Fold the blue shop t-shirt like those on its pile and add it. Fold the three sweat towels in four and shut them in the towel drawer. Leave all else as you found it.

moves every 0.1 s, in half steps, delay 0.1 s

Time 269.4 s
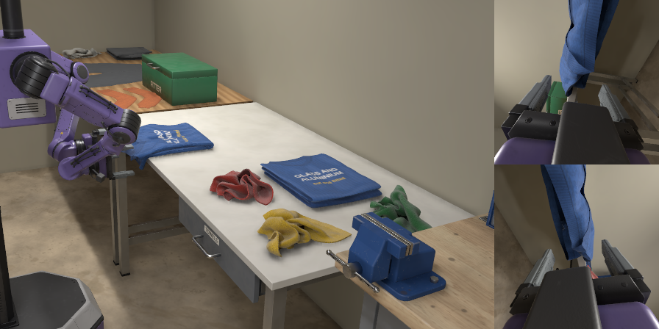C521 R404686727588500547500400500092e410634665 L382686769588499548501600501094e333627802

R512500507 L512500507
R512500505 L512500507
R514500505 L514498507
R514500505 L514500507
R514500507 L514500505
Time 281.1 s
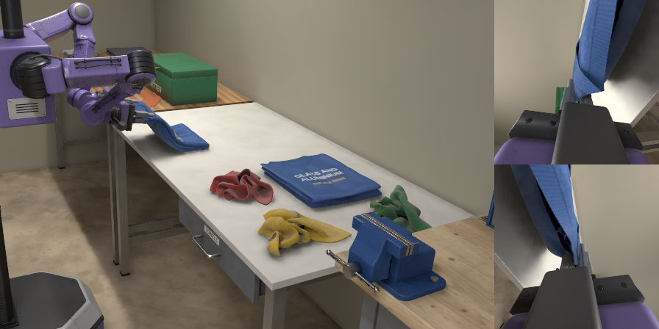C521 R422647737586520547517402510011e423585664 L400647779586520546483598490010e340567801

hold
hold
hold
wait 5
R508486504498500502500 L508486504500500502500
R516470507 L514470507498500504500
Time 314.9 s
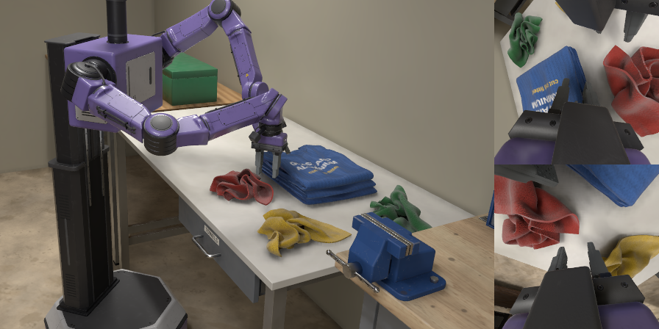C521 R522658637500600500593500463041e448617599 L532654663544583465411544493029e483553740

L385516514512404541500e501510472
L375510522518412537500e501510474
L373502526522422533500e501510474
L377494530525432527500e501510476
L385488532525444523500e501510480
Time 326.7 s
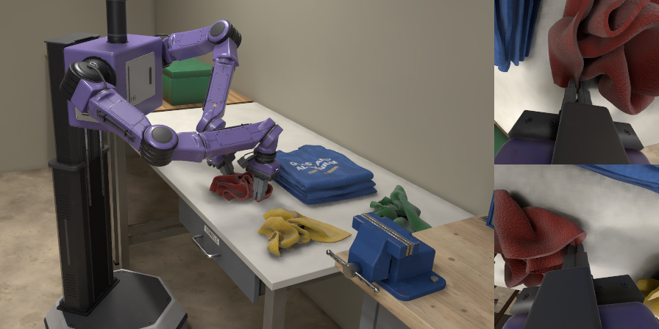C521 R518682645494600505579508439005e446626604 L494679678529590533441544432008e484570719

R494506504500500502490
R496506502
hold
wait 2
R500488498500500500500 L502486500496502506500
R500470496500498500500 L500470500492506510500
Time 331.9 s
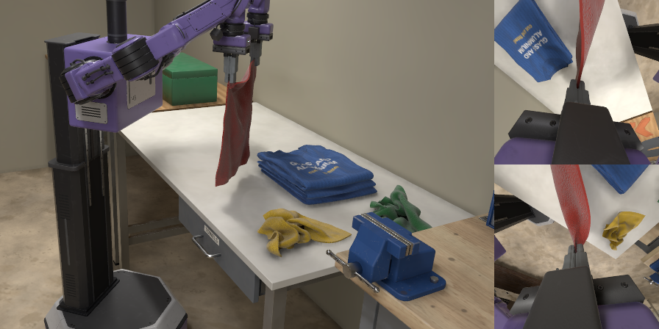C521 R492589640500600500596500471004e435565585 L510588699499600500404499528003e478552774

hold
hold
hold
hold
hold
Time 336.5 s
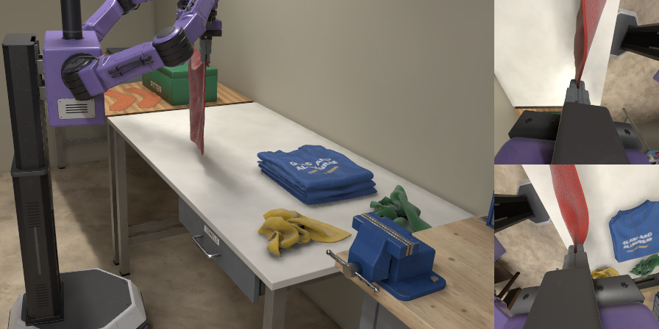C521 R465589712500600500594500535004e453564635 L445588770500600499406499465003e374552811

B475498555
B479499546
R502500498 B484499534
L504500498 B490499523
B495499513
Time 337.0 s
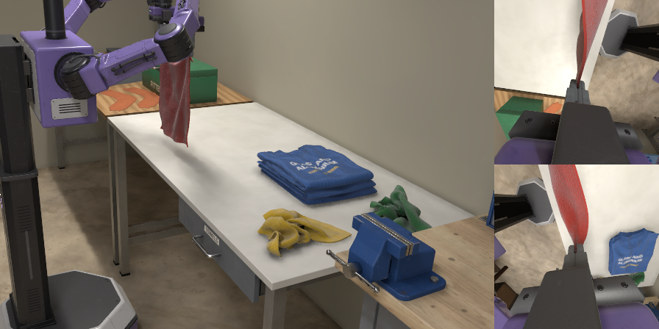C521 R452588725500600500587500549004e452564647 L423588779500600499413500451003e347552810

R506502498 L508502498
hold
hold
R498498498500500500500
hold
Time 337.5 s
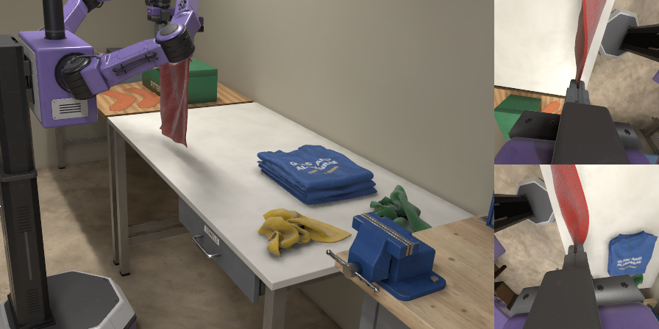C521 R453589725500600500587500549004e452564647 L423589779499600499413499451003e347552809

hold
hold
hold
B500500500
hold
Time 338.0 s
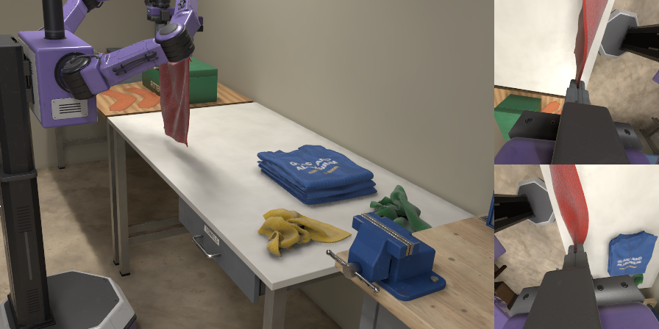C521 R453589725500600500587500549004e452564647 L423589779499600499413499451003e347552809

R496502496 L494502502
R492508492 L484504507
R485516487 L473508511
R479524483500502500500 L461512516500502500500
R475526479 L455514520
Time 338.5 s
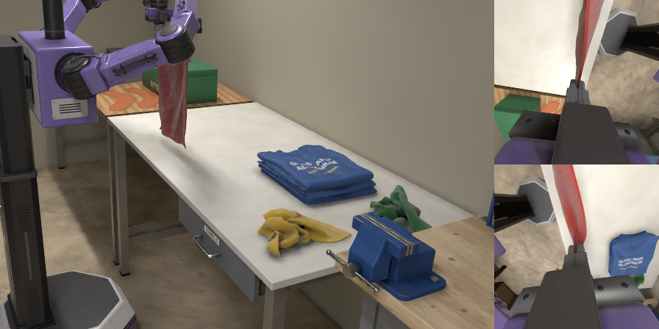C521 R451591724500600500587500549004e452565645 L420590781500600499413499451003e343553811

R475528477 L453516522502502500500
R479526477 L457514520502502500500
R485522481 L465512518
R491514484 L477506513
L487502513
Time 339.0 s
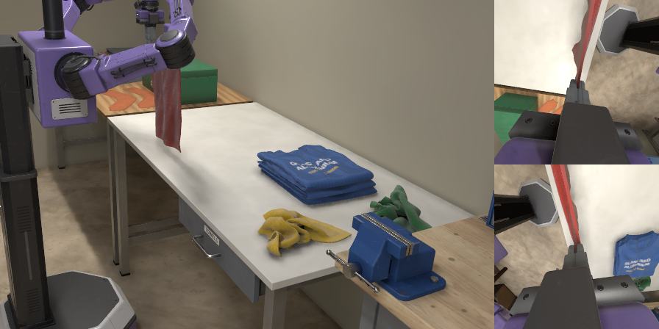C521 R446596720499600502588500548004e453568640 L412593784501600499412500452003e335556815

R504504492
L496500510
hold
hold
hold
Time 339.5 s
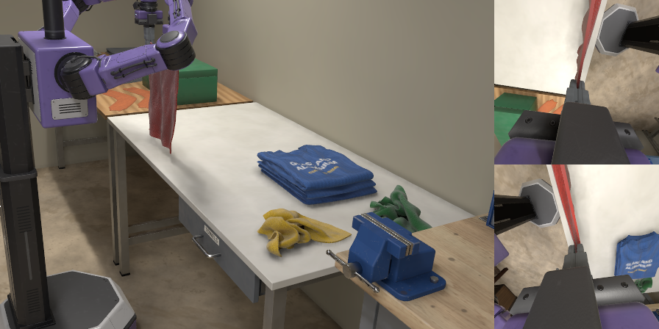C521 R445596720499600502588500548004e453568640 L411593784501600498412500452003e335556815

hold
hold
hold
hold
hold
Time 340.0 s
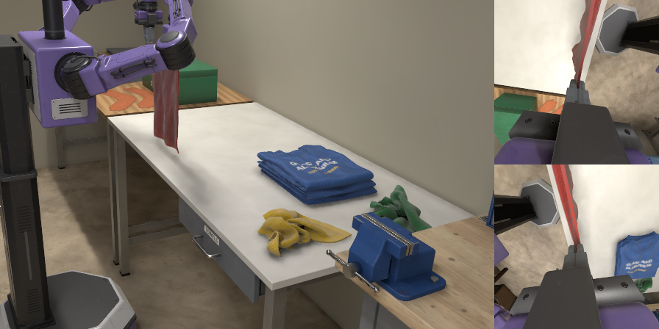C521 R445596720499600502588500548004e453568640 L411593784500600498412500452003e335556815

hold
hold
hold
hold
hold
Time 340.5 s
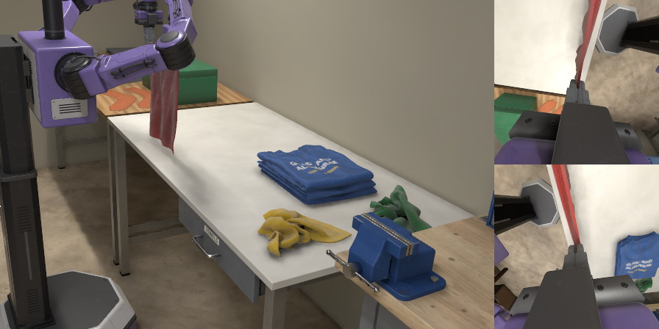C521 R445596720499600502588500548004e453568640 L411593784500600498412500452003e335556815

hold
hold
hold
hold
hold
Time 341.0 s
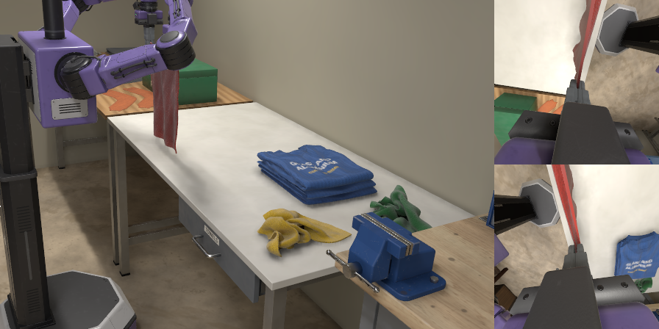C521 R445596720499600502588500548004e453568640 L411593784500600498412500452003e335556815

hold
hold
hold
hold
hold
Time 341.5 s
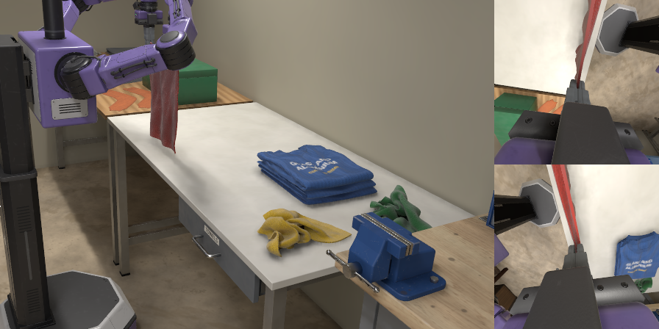C521 R445596720499600502588500548004e453568640 L411593784500600498412500452003e335556815

hold
hold
hold
hold
hold
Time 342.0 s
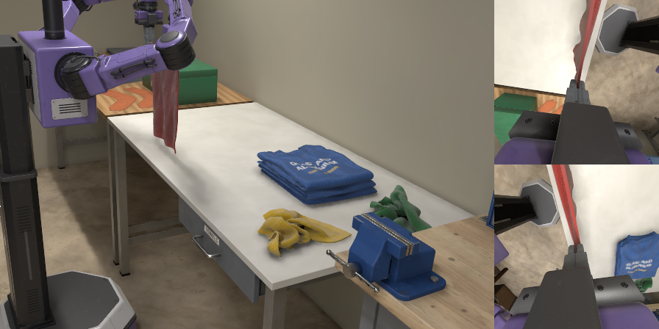C521 R445596720499600502588500548004e453568640 L411593784500600498412500452003e335556815

hold
hold
hold
hold
R508502496494502496500 L498498506
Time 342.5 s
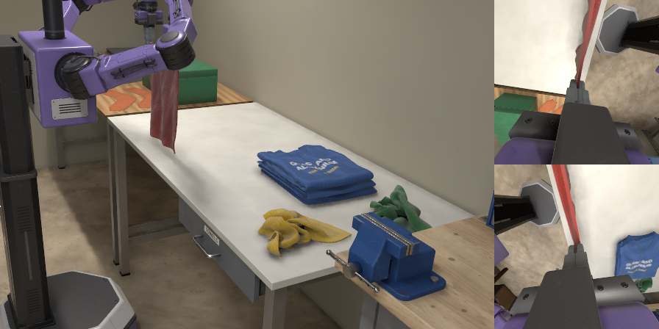C521 R445596720499600502588500548004e453568640 L411593784500600498412500452003e335556815

R506504498 L500500504506500502500
R506506500492502494500 L502500502
R504506502 L504500502
hold
hold
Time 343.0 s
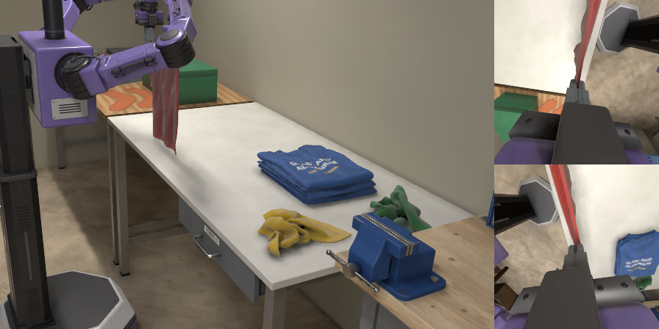C521 R445597721500600499588500547004e453567642 L412593783500600500412500452003e336555815

hold
hold
hold
hold
hold
hold
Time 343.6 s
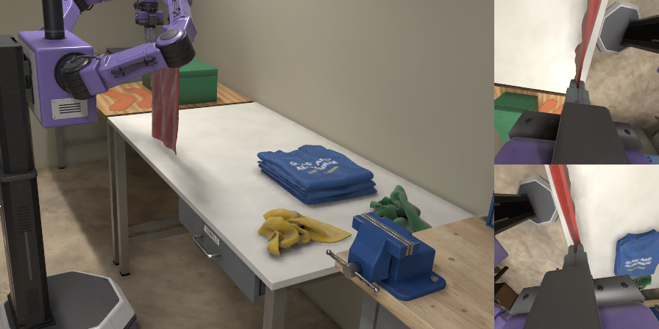C521 R445597721500600499588500547004e453567642 L412593783500600500412500452003e336555815

hold
hold
hold
R504504502 L502512502
R506508506 L506524500
R509516512e507514514 L514540499e516520509
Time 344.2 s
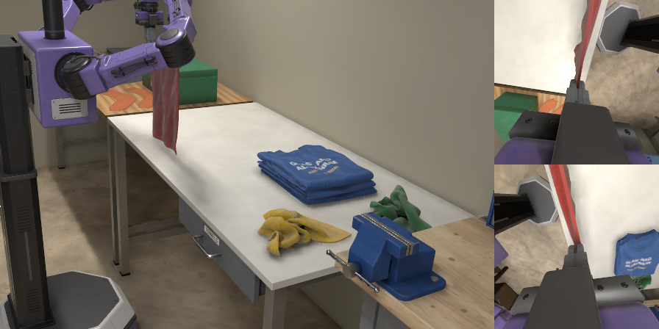C521 R445597721501600499588500547004e453567642 L412594783500600501412500452003e336555815

R513522513 L518550501
R519528515 L524554507500502500500
R525534517 L529552511
R531540517 L533550514
R535546518 L535548518
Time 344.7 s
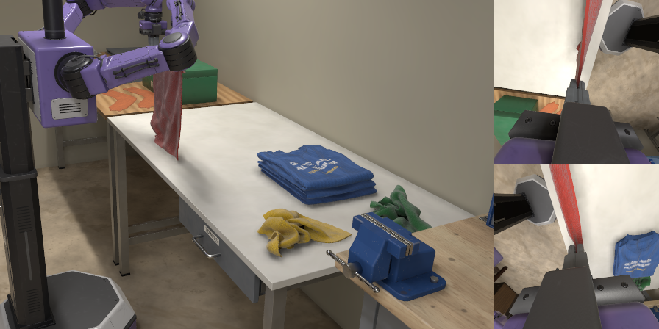C521 R449602724501600498588500547004e455572645 L416604784500600501412500453003e341560817

R539548518e511542514 L539546520
R541550520e511546515 L539546522
R539550520 L539546520
R539550520 L537546520
R537548518 L537546520
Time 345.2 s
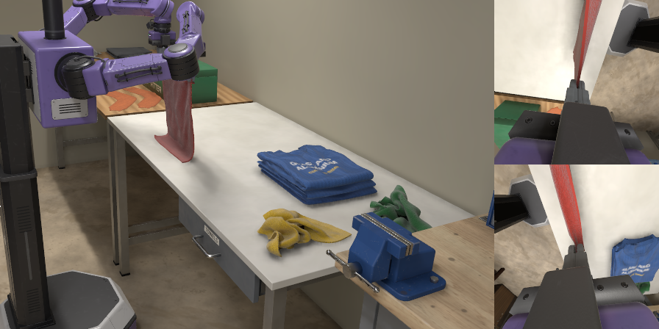C521 R457612729501600498588500547004e457580649 L424614788499600501412500453003e347565817

R537546518 L535546520e528526501
R537546518 L537546520e530530501
R539546518 L537546520e530532501
R539546518 L537546520
R539546518 L537544520
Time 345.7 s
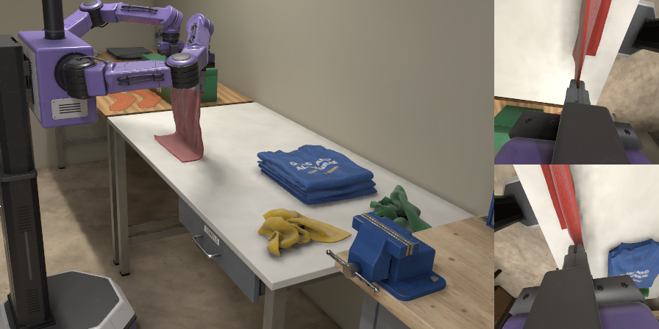C521 R465622733501600498588500547004e457587652 L432623793499600501412500453003e353570817

R539544518e499536520 L537542522e518514495
R541542520e499536522 L539542520e532520490
R541540520e497534524 L541542522e534526490
R541540520e497530526 L541540522e536530490
R543538522 L543538524
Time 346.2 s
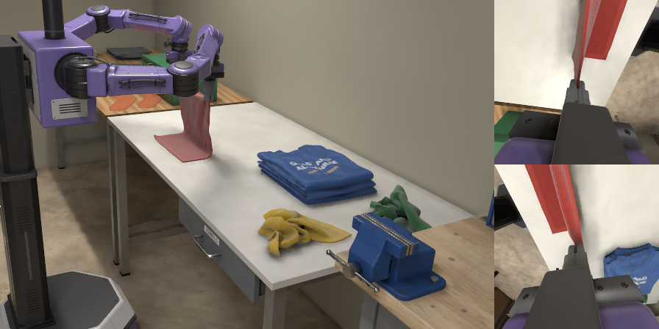C521 R473631737501600498588500547004e457594657 L440632797500600501412500453003e359575815

R543538522 L543538524
R545536522 L543538524
R543536522 L543536522
R537530518 L537528520
R529522515 L527522517
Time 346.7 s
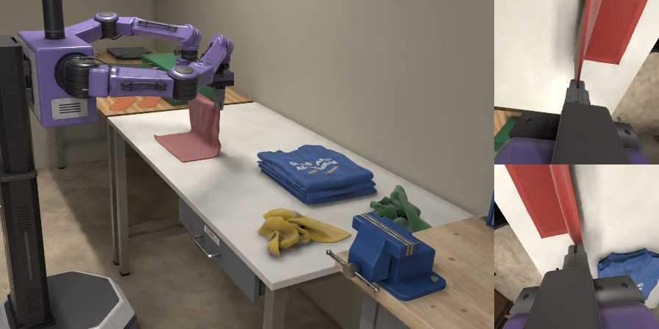C521 R482639741500600498588501547004e456598664 L449640802499600501412500453003e367580812

R518512507 L516512509
hold
hold
hold
hold
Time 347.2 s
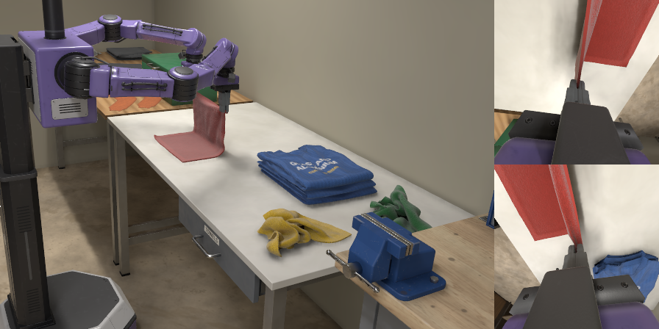C521 R485641743501600498588500547004e455599666 L452643803500600501412500453003e369581811

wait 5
R500500500
L498500500
R494504496502500496500e501514486 L494502496502500498500
R485510489506500492500 L485508489504500494500
R475518481509500488500 L477514481507500488500
R467522476511500483500 L471518473509500482500e452500532
R463526474511500481500 L466520470511498479500e446506535
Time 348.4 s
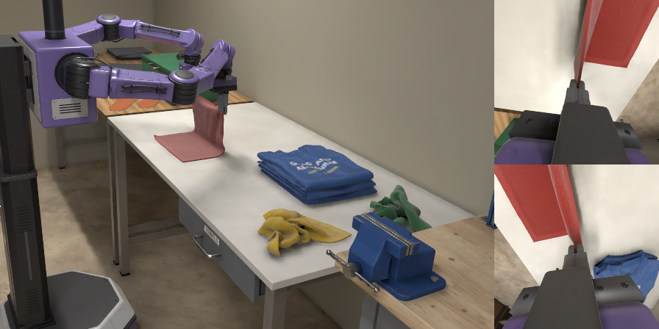C521 R483643741506600502588494547004e456602659 L450644802504600503412505453003e364581814

R461528474511498479500 L464522470509500480500e451508530
R463530476511498479500 L464526470509500480500
R463532476511498479500 L467528472509500480500
R465532476513500479500 L469530471511500477500
R467532476513500479500e491532446 L469530471511500477500
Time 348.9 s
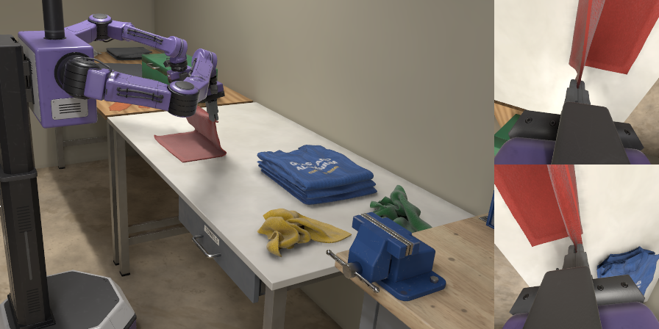C521 R475649736520597510586477546004e457607646 L443649796519598511414522454003e354582820

R469534475513500477500 L469532473513500475500
R469536475513500477500 L469532473513500475500
R471538475513500475500 L471536475513500475500
R471538475513500475500 L471538475513502475500e475526511
R471538475513500475500 L471538477513500475500e477530511
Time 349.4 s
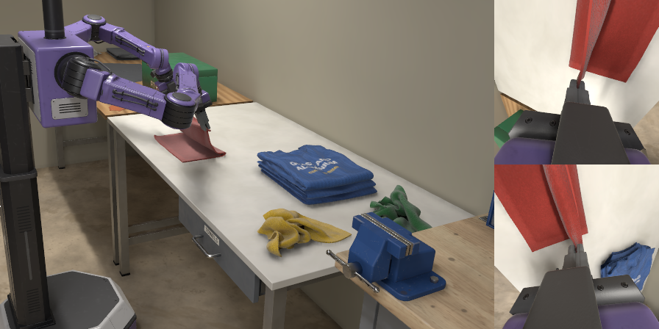C521 R469657731536591519580459543004e454613636 L436656790535591520420541456003e348585822

R471538477513500475500 L471538477513500475500
R471538479513500475500 L471538479513500475500
R471538479513500475500 L471540479513500475500
R469540481513500473500 L471538481515500473500
R469538481515500473500 L471538481515500473500
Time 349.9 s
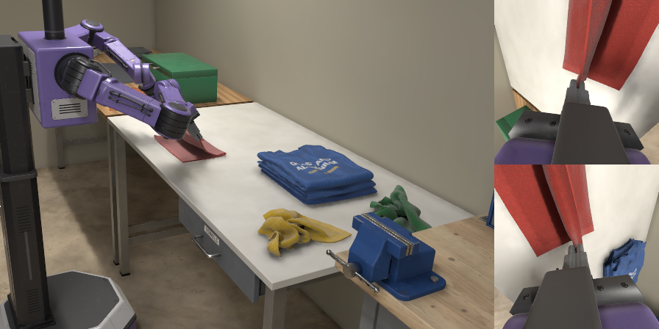C521 R463665726551581527572442538004e451618628 L430664786551582528428558461003e345591824

R469538483515500471500e477536477 L469538483515500473500
R471536483515500471500e477536477 L469538483515500471500
R469538485515500471500e475540483 L469538483515500471500
R471536485515500473500 L471538483515502471500
R473532487513500477500 L475530485513502475500
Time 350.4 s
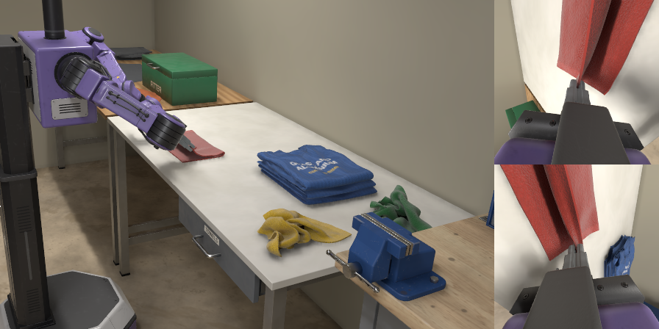C521 R457672723565568534560427532004e447624625 L425672783564569535440573467003e344598824

R479524489511498481500 L481522489511500481500
L488514493
L494508496504500494500
R500502500 L498502500
R500502500500500498500
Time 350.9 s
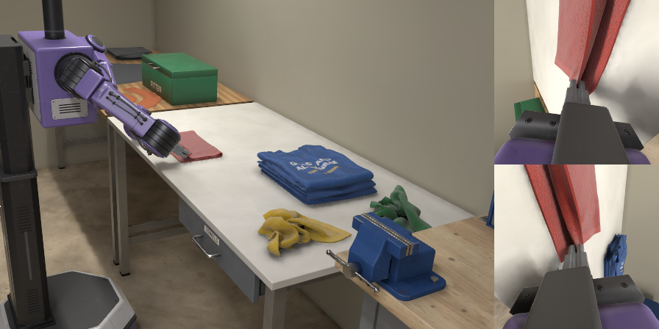C521 R453676721572558539551418527004e445628623 L421676780572557539449582473003e345605823

hold
L500500500
hold
R502500500502500498510 L500502498500500498510
R504502502504502494504 L494506494502500494505
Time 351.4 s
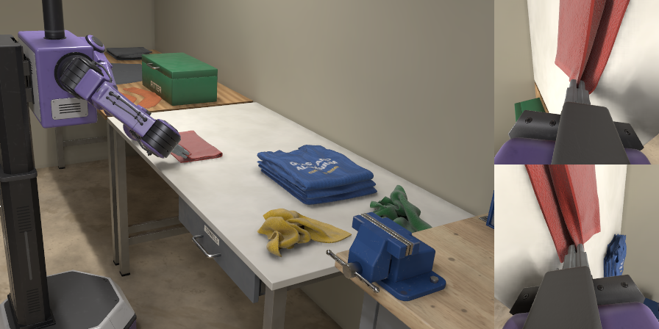C521 R453677721572557539550418527006e445628623 L421676780572557539450582473003e345605823

R502500500504502492512e504498506 L488502491504500492518
R496492496502500496500 L483494489
R481484489498500502522 L477484485500500502512e486506503
R465484480494500510500 L467482482494500510500
R455482476491500516500 L461480478491498516503
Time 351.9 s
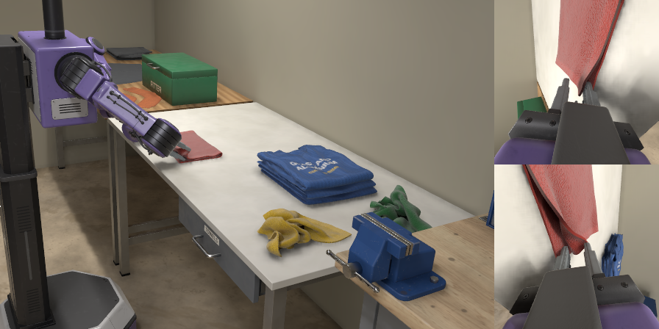C521 R452676720573555539549417526029e445628623 L418676778573555540451583474029e343607823

R451476474487500525500 L463476482487498525500
R459468480485500529504 L473468485485500529500
R473464485483500529500e506488498 L484464493483500531500
R486460493483500529500e508486504 L492460494483500529500
R494458498485500527500 L498458498485500527500
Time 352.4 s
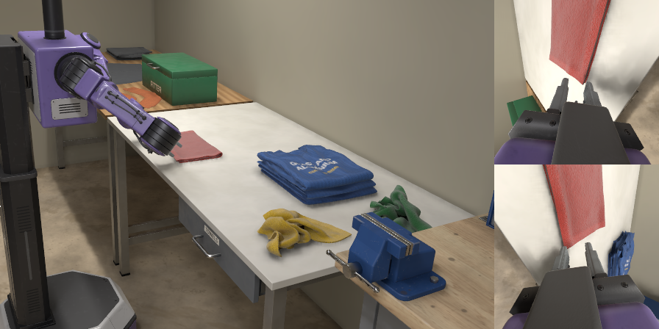C521 R444670716563570534562429533033e446625622 L412670775562571534438571466032e339600825

R500454502485500527500 L504454500485500527504
R504452504487500527500 L508452504485500527500
R510450506485500527504 L512450507485500527500
R516448509485500527500 L516448509485500527500
R521450511487500525500e519470523 L519450511487500525500
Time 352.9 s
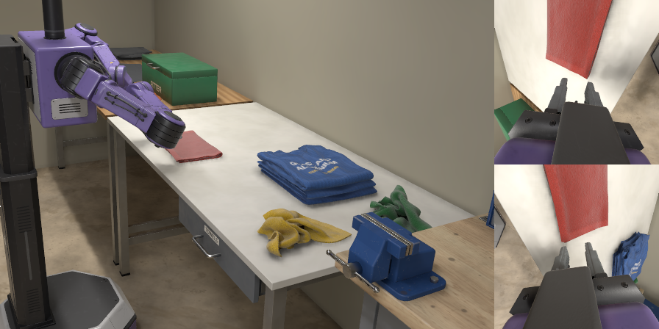C521 R445660716548584525574446540037e450619625 L413660776547584526426553460036e337590825

R523458511489500521500e515476521 L520458509489500521500
R518470509493500514500 L516470507493500514500
R510482506496500508500
hold
hold
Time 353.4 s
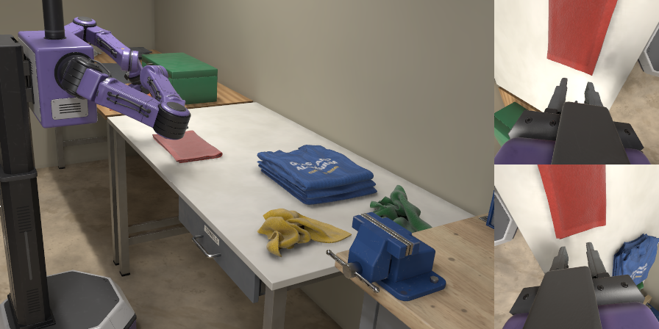C521 R448653718537591520580458543037e452616628 L416653777537591520420542457036e339586825

L500498500
hold
L502500500500500500503
R504498494 L508500494498494500500
R505492486498500502500 L515500485494486502500e532500492
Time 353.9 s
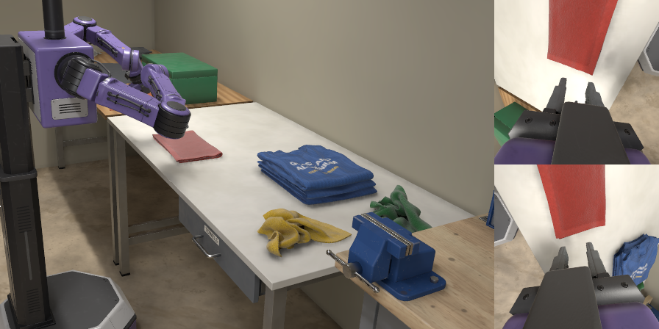C521 R448653718537591520580458543037e452615627 L417653777536591520420542456039e339586825

R511486473496500506500 L527500473490474502500e557496483
R514482465496500508500 L536502462488468505504e571492479
R516482459496500508500 L542504458488464505500e579488472
R516480459496500508500 L544504456486462505500
R516480459496500508500 L544502456486460505500
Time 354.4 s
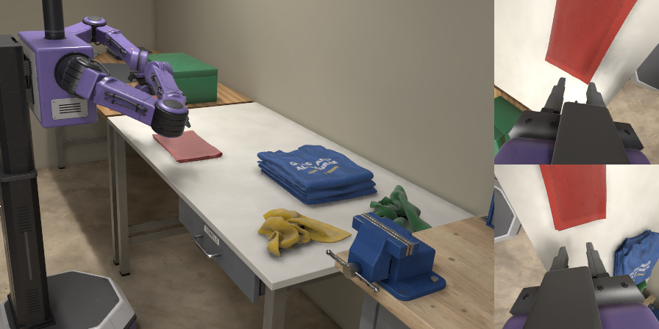C521 R451650711533593518582463544037e451612620 L424654770529593520431535437043e353584820

R518480459496500508500 L544502456486460505504
R518482457494500508500 L542502458486462505500
R518484455494500508500 L542504456486462505500e560496461
R518484455 L542504456484462505500e556502461
R518484457496502508500 L544506456484462505505e554502459
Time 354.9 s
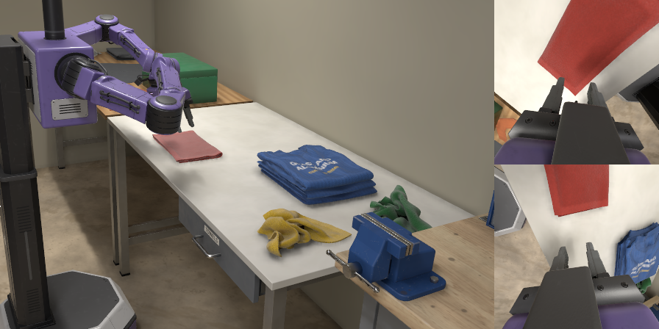C521 R455646702528595515583469545037e448607612 L433654761520596518451526417047e367582812

R518484457496502508500 L544506456484462505500e552500457
R518486455494500508500 L542506456486462505500e550500456
R518488455494500508500 L542506456490460504500e550504454
R520488455494500508500 L542508456492460504500
R520488455496500508500 L542514456494460504500
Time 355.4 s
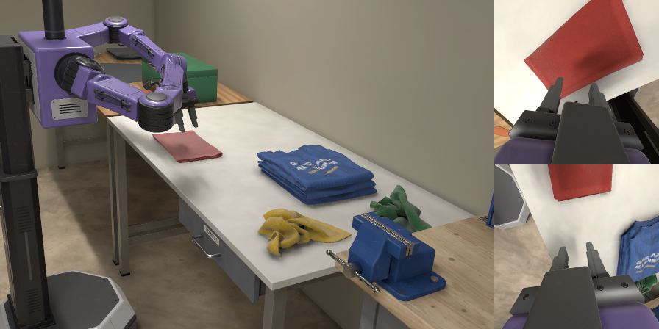C521 R459643693522597512585475546037e443603604 L442656752512598514476516404052e378582803

R520488453496500508500 L544518458496460504500
R518488453496500508500 L544522458498460504500
R520488451494500508500 L542524458498458504500
R520488451494500508500 L542528458498458504500e543518432
R520490451494500508500 L542532458498458504500e539528432
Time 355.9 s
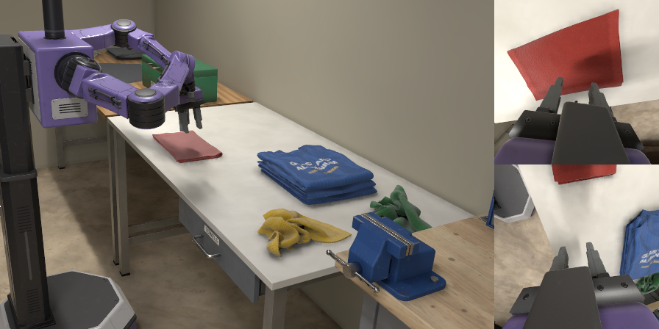C521 R463641683516598509587482547037e438599597 L451660743504599514505514401052e388583789

R520490451496500508500 L542536456498460504500e537532428
R520492451496500508500 L542540456498460504500e534538424
R520492451496500508500 L542542456498460504500
R520492451494500508500 L540542458498460504500
R518492459496500508500 L534538464498466502500
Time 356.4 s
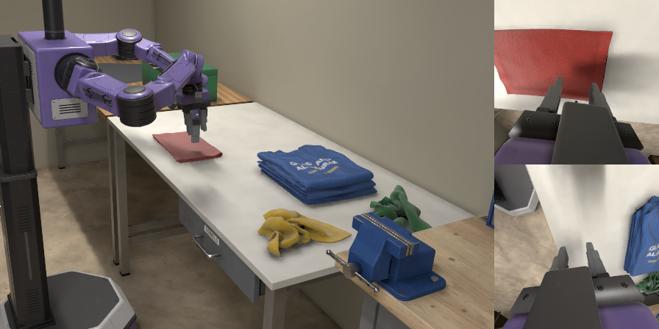C521 R467639673510599506587488547037e433596592 L460669734496599513533514407052e395591773

R514496467496500506500 L527530471498474502500
L517518483500484500500
hold
R500498498
hold
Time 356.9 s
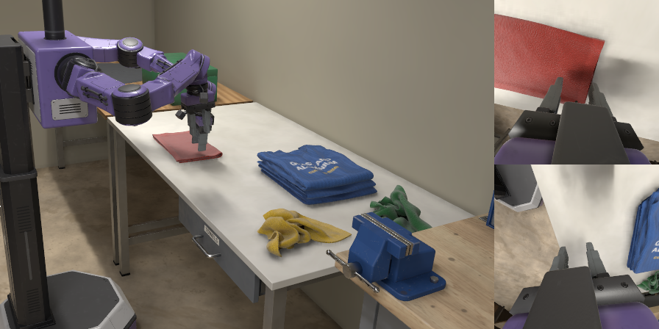C521 R469638669508600504588491547037e431595590 L463672731493599512544514411052e397595764

hold
hold
L502506496
L502516494502498500496
L504526490
L505532488504498502495
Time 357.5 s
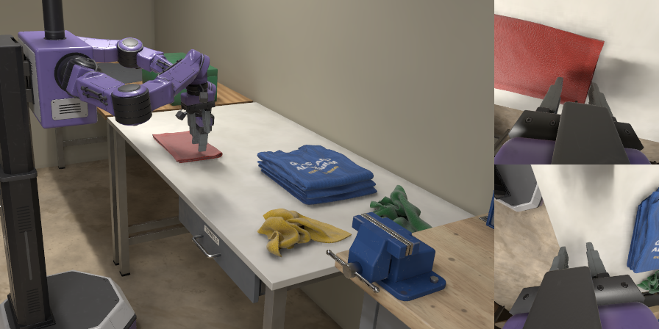C521 R469638669508600504588491547037e431595590 L464674730493599513545514412048e397597762

L505530488
L504524490
hold
hold
L500502500
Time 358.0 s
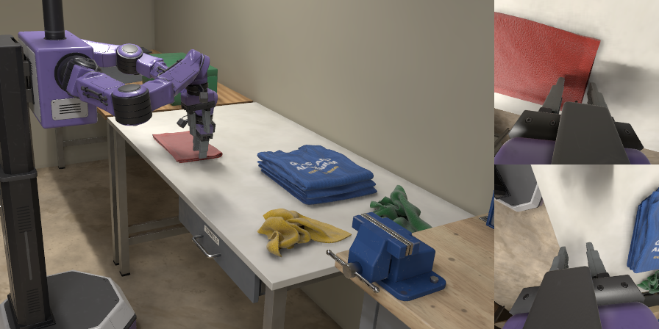C521 R469638669508600504588491547037e431595590 L465679728493599514545516412047e397600758

hold
hold
hold
L500504500
L498510500
L498516500
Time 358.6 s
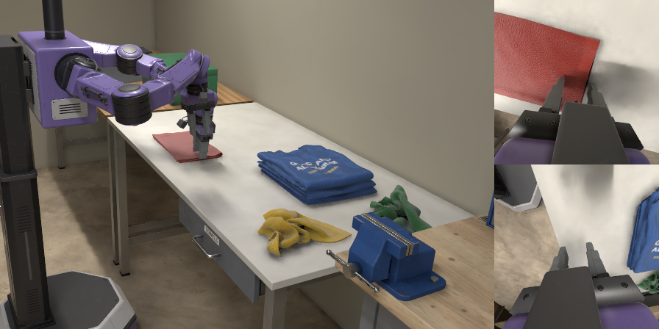C521 R469638669508600504588491547037e431595590 L465680728493599514545516412047e397601757

L498514502
L500512502
L500508502
L500510502
L498510502
